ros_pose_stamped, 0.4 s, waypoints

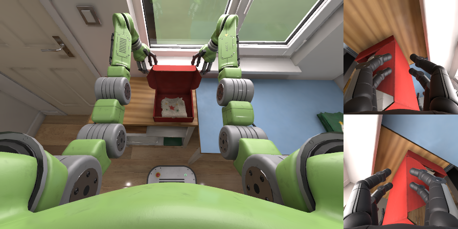R 685 -154 248, 6 31 -95, -89 -41 -19, 39, tips 18 -28 147, 18 27 146, -18 28 146, -18 -27 147. L 689 124 250, 5 -31 -95, 88 -44 19, 39, tips 19 27 147, 18 -28 147, -18 -29 147, -18 28 147. Base. Head 0 62. Camera 100 0 779, 47 0 -88, 0 -100 0
right_pose: {position: {x: 0.6849, y: -0.1537, z: 0.2478}, orientation: {x: -0.836, y: 0.524, z: 0.059, w: 0.148}}
right_gripper: {position: 0.0390}
right_thumb: {thumb_x: 0.0184, thumb_y: -0.0279, thumb_z: 0.1466}
right_index: {index_x: 0.0184, index_y: 0.0272, index_z: 0.1465}
right_middle: {middle_x: -0.0184, middle_y: 0.0284, middle_z: 0.1464}
right_ring: {ring_x: -0.0184, ring_y: -0.0272, ring_z: 0.1465}
left_pose: {position: {x: 0.6888, y: 0.1242, z: 0.2502}, orientation: {x: 0.846, y: 0.509, z: -0.061, w: 0.148}}
left_gripper: {position: 0.0389}
left_thumb: {thumb_x: 0.0187, thumb_y: 0.0273, thumb_z: 0.1471}
left_index: {index_x: 0.0184, index_y: -0.0276, index_z: 0.1470}
left_middle: {middle_x: -0.0184, middle_y: -0.0290, middle_z: 0.1469}
left_ring: {ring_x: -0.0184, ring_y: 0.0277, ring_z: 0.1466}
base: {forward: 0.0000, left: 0.0000, turn_left: 0.000}
head: {pan: 0.000, tilt: 1.082}

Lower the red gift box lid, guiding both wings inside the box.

right_pose: {position: {x: 0.6801, y: -0.2079, z: 0.2740}, orientation: {x: -0.732, y: 0.652, z: 0.062, w: 0.189}}
right_gripper: {position: 0.0393}
right_thumb: {thumb_x: 0.0184, thumb_y: -0.0280, thumb_z: 0.1466}
right_index: {index_x: 0.0184, index_y: 0.0274, index_z: 0.1464}
right_middle: {middle_x: -0.0184, middle_y: 0.0281, middle_z: 0.1472}
right_ring: {ring_x: -0.0184, ring_y: -0.0275, ring_z: 0.1465}
left_pose: {position: {x: 0.6849, y: 0.1780, z: 0.2756}, orientation: {x: 0.745, y: 0.637, z: -0.064, w: 0.185}}
left_gripper: {position: 0.0392}
left_thumb: {thumb_x: 0.0187, thumb_y: 0.0275, thumb_z: 0.1471}
left_index: {index_x: 0.0184, index_y: -0.0279, index_z: 0.1469}
left_middle: {middle_x: -0.0184, middle_y: -0.0284, middle_z: 0.1471}
left_ring: {ring_x: -0.0184, ring_y: 0.0280, ring_z: 0.1466}
base: {forward: -0.0001, left: -0.0002, turn_left: 0.000}
